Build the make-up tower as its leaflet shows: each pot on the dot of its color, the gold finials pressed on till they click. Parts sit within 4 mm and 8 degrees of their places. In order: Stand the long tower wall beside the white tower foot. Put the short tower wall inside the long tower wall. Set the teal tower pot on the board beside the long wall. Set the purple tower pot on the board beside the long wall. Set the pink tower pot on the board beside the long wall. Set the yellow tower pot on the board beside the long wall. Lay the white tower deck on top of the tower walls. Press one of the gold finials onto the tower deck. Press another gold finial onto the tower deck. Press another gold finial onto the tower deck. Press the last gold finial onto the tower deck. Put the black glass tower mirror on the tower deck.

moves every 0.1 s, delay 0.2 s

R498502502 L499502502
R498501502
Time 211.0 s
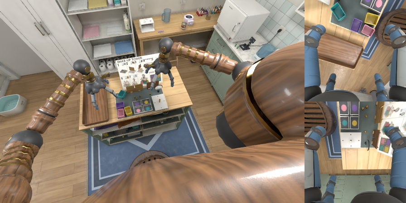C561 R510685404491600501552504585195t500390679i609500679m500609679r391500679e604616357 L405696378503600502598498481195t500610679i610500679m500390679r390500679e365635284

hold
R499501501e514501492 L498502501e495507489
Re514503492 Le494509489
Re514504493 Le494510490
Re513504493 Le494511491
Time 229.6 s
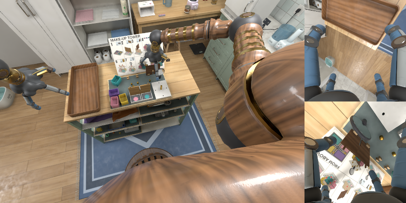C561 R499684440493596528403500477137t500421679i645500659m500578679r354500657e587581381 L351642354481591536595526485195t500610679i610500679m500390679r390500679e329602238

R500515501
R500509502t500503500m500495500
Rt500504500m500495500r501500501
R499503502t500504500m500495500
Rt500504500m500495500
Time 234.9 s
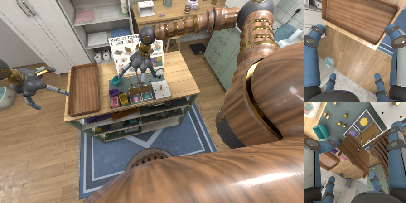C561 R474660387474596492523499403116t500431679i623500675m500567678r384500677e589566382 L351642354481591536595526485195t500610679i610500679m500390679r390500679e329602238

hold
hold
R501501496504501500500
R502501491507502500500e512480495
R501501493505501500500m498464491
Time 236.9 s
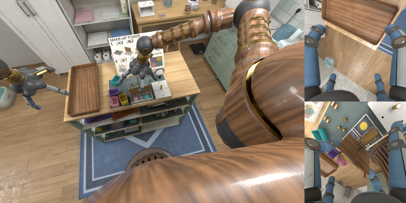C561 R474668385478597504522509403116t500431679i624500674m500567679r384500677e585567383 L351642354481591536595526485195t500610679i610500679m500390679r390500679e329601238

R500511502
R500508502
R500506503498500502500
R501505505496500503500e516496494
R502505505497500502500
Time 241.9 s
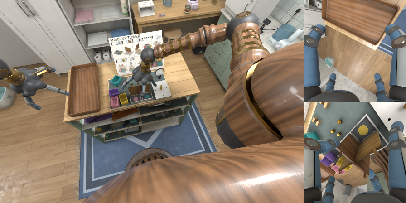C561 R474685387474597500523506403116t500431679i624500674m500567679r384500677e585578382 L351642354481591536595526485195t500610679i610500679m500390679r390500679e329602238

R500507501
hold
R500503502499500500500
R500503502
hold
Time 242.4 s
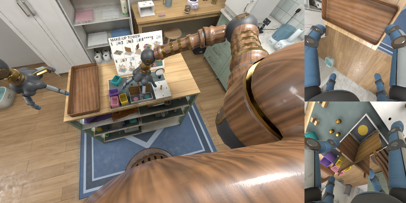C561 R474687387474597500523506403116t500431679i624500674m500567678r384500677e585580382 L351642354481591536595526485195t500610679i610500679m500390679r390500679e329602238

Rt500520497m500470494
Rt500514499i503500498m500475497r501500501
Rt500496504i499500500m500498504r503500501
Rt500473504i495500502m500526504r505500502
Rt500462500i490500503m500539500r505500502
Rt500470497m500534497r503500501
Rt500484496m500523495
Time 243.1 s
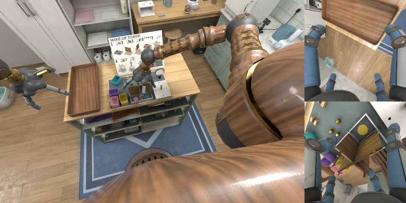C561 R474687387474597499523505403160t500408683i615500679m500587683r388500678e585580382 L351642354481591536595526485195t500610679i610500679m500390679r390500679e329602238

Rt500493498i498500499
Rt500496499m500506499
Rt500497499i499500500
R500500502t500500499
R500491502t500501500
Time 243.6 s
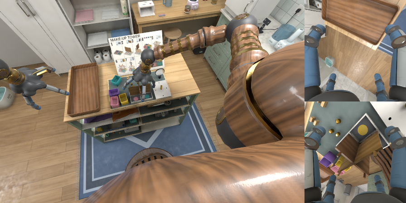C561 R474687387474597499523505403195t500390679i609500679m500610679r390500679e585580382 L351642354481591536595526485195t500610679i610500679m500390679r390500679e329602238

R500482502t500504500i498500500m500497500r503500500
R499483503t500509501i492500500m500491500r509500500
R497488506t500512500i488500500m500488500r512500500
R490490514498502497500t500510500i489500500m500489500r511500500
R482490522495506493500t500507500i489500500m500489500r511500500
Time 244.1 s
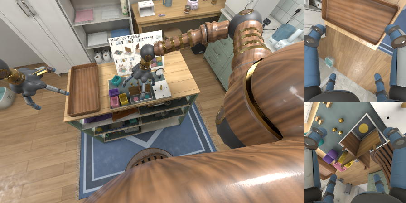C561 R474679387474597499523505403183t500399679i602500679m500601679r399500679e586575382 L351642354481591536595526485195t500610679i610500679m500390679r390500679e329602238

R473492530493510487500t500505500i489500500m500489500r511500500e456480515
R467495534492513483500t500505500i489500500m500489500r511500500e439480516
R467500532492513483500t500506500i489500500m500489500r511500500e435487512
R470507529494513484500t500507500i489500500m500489500r511500500
R476517527496512485500t500508500i489500500m500489500r511500500
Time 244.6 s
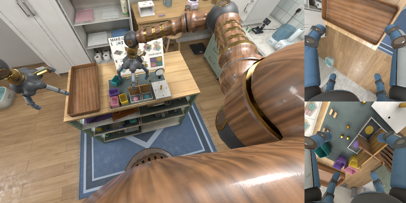C561 R461675401496599488503489401156t500409679i585500679m500585679r415500679e557572390 L351642354481591536595526485195t500610679i610500679m500390679r390500679e329601238

R481525526497510487500t500509500i489500500m500489500r511500500
R488530524499506491500t500509500i489500500m500489500r511500500
R493532521501502496500t500509500i489500500m500489500r511500500e483508497
R497528515t500509500i488500500m500488500r512500500e496503500
R499522508501500500500t500509500i488500500m500488500r512500500
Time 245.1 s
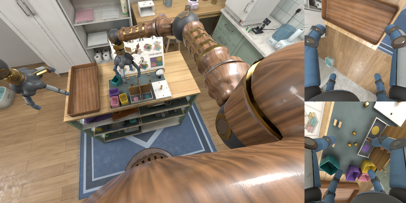C561 R453687413513597481485483403127t500422679i569500679m500569679r431500679e528582387 L351642354481591536595526485195t500610679i610500679m500390679r390500679e330601238

R500514505t500510500i488500500m500488500r512500500
R499507503t500512500i487500500m500487500r513500500
R499504503t500512500i487500500m500487500r513500500
Rt500512500i487500500m500487500r513500500
R499504503t500513500i487500500m500487500r513500500
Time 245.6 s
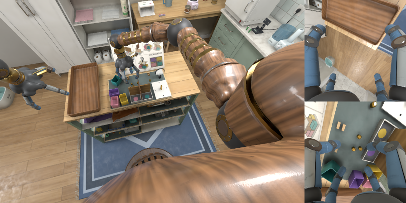C561 R453693414514597482485484402092t500439679i551500679m500551679r449500679e526586386 L351642354481591536595526485195t500610679i610500679m500390679r390500679e329601238

Rt500513500i487500500m500487500r513500500
R499504503t500513499i487500499m500487499r513500499
Rt500513499i486500499m500486499r514500499
R499503503t500512500i488500500m500488500r512500500
R499503503t500511500i495500500m500495500r505500500
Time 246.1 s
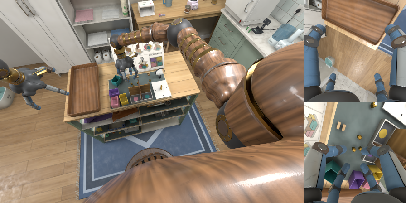C561 R453694414514597482485484402054t500458679i532500679m500532679r468500679e526586386 L351642354481591536595526485195t500610679i610500679m500390679r390500679e329601238

R499504503t500511501i496500500m500496500r504500500
Rt500501499i496500498m500496498r504500498
R499504503t500507496i485500493m500486493r514500493
Rt500504500i499500500m500499500r501500500
R499504503t500507498i494500497m500494497r506500497
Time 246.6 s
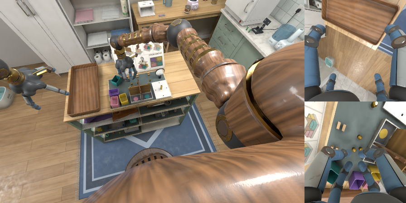C561 R453694414513597482485484402032t500470678i522500677m500522677r478500677e526587386 L351642354481591536595526485195t500610679i610500679m500390679r390500679e329601238

Rt500511495i488500493m500487493r513500493
R499503503t500500501i505500502m500505502r495500502
R499503503t500501500i499500500m500499500r501500500
R499504503t500505498i493500496m500493496r507500496
R499504503t500497501i505500502m500505502r495500502
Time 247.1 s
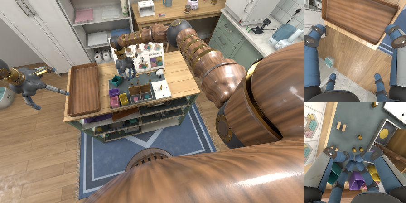C561 R453695414513597482485484402020t500478677i518500676m500518676r483500676e525587386 L351642354481591536595526485195t500610679i610500679m500390679r390500679e329601238

R499504503t500496503i509500504m500509504r491500504
hold
R499504503m500506503
hold
R499504503i501500501
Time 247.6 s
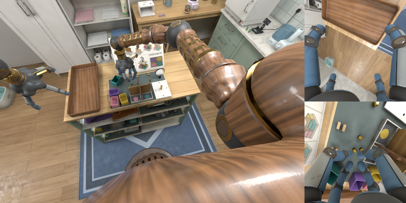C561 R453696414513597482485484402028t500475679i523500678m500523678r477500678e525588386 L351642354481591536595526485195t500610679i610500679m500390679r390500679e329601238

hold
R499504503
hold
R499504503
hold
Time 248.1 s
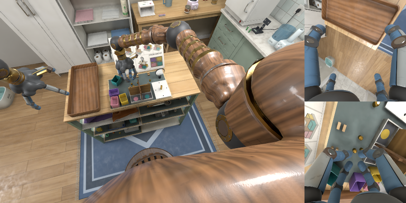C561 R453697414513597482485484402029t500475679i524500679m500524679r476500678e525588386 L351642354481591536595526485195t500610679i610500679m500390679r390500679e329601238

R499504503
hold
R499503503
R499503503
R499504503
R499504503
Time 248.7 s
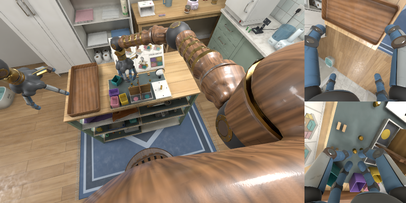C561 R453697414513597482485484402029t500475679i524500679m500524679r476500678e525589386 L351642354481591536595526485195t500610679i610500679m500390679r390500679e329601238

R499504503
hold
R499503503
R499503503
R499504503
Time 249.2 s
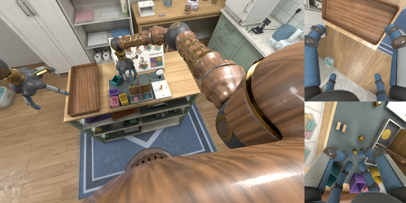C561 R453698414513597482485484402029t500475679i524500679m500524679r476500678e525589385 L351642354481591536595526485195t500610679i610500679m500390679r390500679e329601238

hold
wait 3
R499503504
hold
hold
R498502504
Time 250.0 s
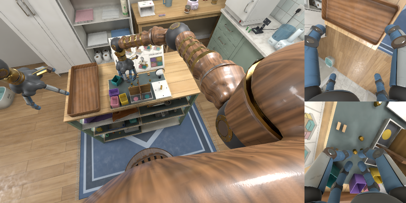C561 R453699414513597482485484402029t500475679i524500679m500524679r476500678e524590385 L351642354481591536595526485195t500610679i610500679m500390679r390500679e329601238

hold
hold
R500510501
R501517499e513495504
R502521498e511497504
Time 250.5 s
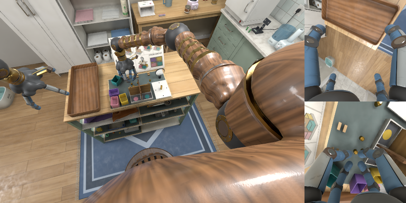C561 R453700414514597482485484402029t500475679i524500679m500524679r476500678e524591385 L351642354481591536595526485195t500610679i610500679m500390679r390500679e329601238

R502521499t500503500i497500500m500498500r502500501
R501519499t500505500i495500500m500495500r504500501
R500514501i494500500
R500509502t500505500i494500500m500495500r506500500
Rt500505500i494500499m500495500r506500499
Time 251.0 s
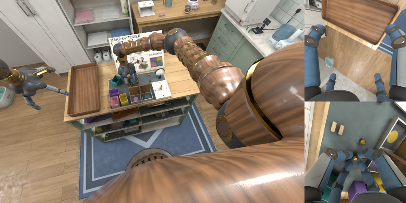C561 R454709412514597482485484402021t500479679i521500679m500521679r479500679e523595383 L351642354481591536595526485195t500610679i610500679m500390679r390500679e329602238

R499504503t500505500i494500500m500495500r506500500
R499504503t500505500i494500500m500495500r506500500
Rt500501500i499500500m500499500r501500500
Rt500503497i493500495m500493496r506500496
Rt500507495i487500491m500488492r512500492
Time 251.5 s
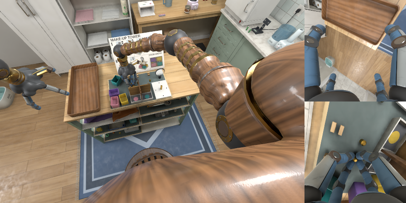C561 R454709413513598482485484402012t500484680i516500681m500516680r484500680e523596384 L351642354481591536595526485195t500610679i610500679m500390679r390500679e329602238

Rt500510494i484500490m500485491r515500491
hold
R498497504500504500500i486500492m500487493
R496491505500508500500
R494491505501515500500
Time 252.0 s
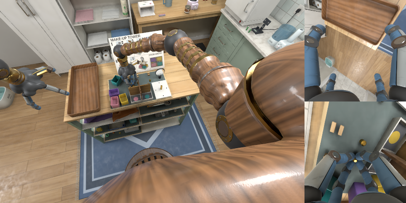C561 R454709412513597482483484403010t500485678i514500678m500515678r485500679e524595384 L351642354481591536595526485195t500610679i610500679m500390679r390500679e330602238

R492494504502521500500e520483508
R490496503501524501500e520484508
R490498503501525501500e520486507
R490499502500525501500e522488506
R491498501500524501500e522488507
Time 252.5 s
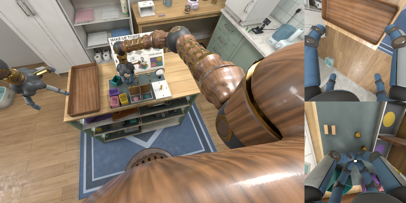C561 R450704413505598481447487416010t500485678i514500678m500515678r485500679e526593385 L351642354481591536595526485195t500610679i610500679m500390679r390500679e329602238

R491498500500524501500e523488507
R491498500499525501500e521488507
R492503500498524501500
R493508500498521500500
R495512501498515500500
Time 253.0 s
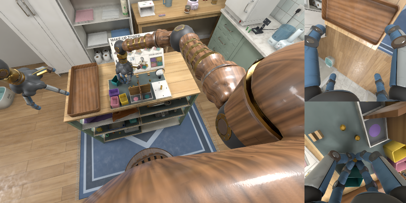C561 R445703411495598480415485450010t500485678i514500678m500515678r485500679e530593386 L351642354481591536595526485195t500610679i610500679m500390679r390500679e329602238

R497514502499509501500
R499511502
R499505503
R499502504500500500500
R499502503
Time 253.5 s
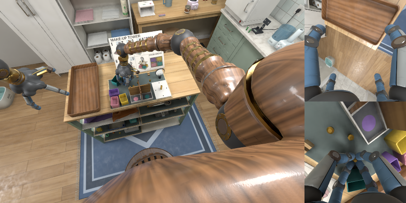C561 R444707411491598480408484464010t500485678i514500678m500515678r485500679e531596384 L351642354481591536595526485195t500610679i610500679m500390679r390500679e329602238

R499503503
R499507503
R500512503500500501500t500507497i490500495m500490495r511499494
Rt500502499i496500498m500497498r504500498
Rt500499500i501500500m500501500r499500500
R499504503t500499500i501500500m500501500r499500500
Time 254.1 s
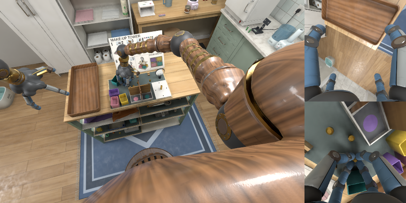C561 R444709411490597480408484464010t500485678i515500679m500515678r485500679e531598384 L351642354481591536595526485195t500610679i610500679m500390679r390500679e329602238

Rt500498500i502500500m500502500r498500500
Rt500497500i502500500r497500500
Rt500495500i504500499m500504499r495500500
Rt500494500r495500500
Rt500494501r495500501
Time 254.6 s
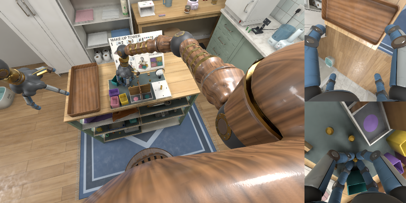C561 R444710411490597480408484464015t500483677i518500679m500518678r483500678e531598384 L351642354481591536595526485195t500610679i610500679m500390679r390500679e329602238

Rt500495501r495500501
hold
Rt500496501
Rt500498501i499500500m500499500r501500500
Rt500502499i494500497m500494497r507500497
Rt500506497i488500494m500489494r512500494
R499501503t500507497i488500494m500488494r512500494
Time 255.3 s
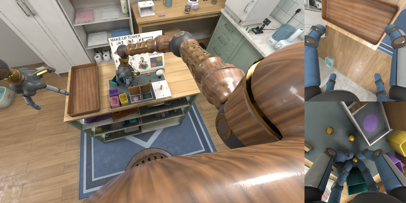C561 R444710411490598480408484464021t500479677i519500678m500520677r480500677e531598384 L351642354481591536595526485195t500610679i610500679m500390679r390500679e329602238

R499492503500501500500t500502499i496500498m500496498r504500498e516478509
R499484504500503499500t500494502i506501501m500506502r495501501e518473510
R502482504500509496500t500490503i512501503m500512504r489501503
R504485504500516493500t500491503i512501503m500513504r488501503
R508489504501520492500
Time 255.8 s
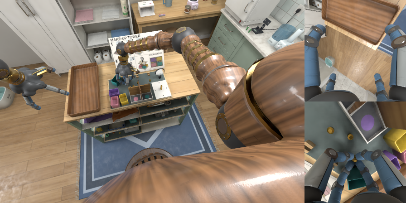C561 R445703411492598481405486471021t500478677i519500676m500519676r481500676e532593386 L351642354481591536595526485195t500610679i610500679m500390679r390500679e329601238

R511494504501522492500t500498501m500504501r496500501e515474508
R513497504501522492500e515475507
R513500503501522493500e516478506
R514499503502522493500
R513497502502520493500
